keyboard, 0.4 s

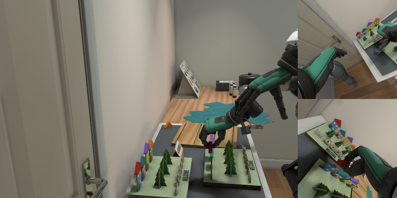R 214 464 1050, -10 93 37, -97 -16 16, 9, tips 15 34 124, 24 57 125, 7 58 125, -10 43 56, -22 41 51. L 297 261 777, 1 100 -1, 98 -1 -19, 96, tips 15 12 123, 21 -106 124, 4 -106 125, -13 -107 122, -28 -104 102. Base. Camera 621, -1 25 97, 100 4 0

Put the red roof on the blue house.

R> d2 f10 s7 x9
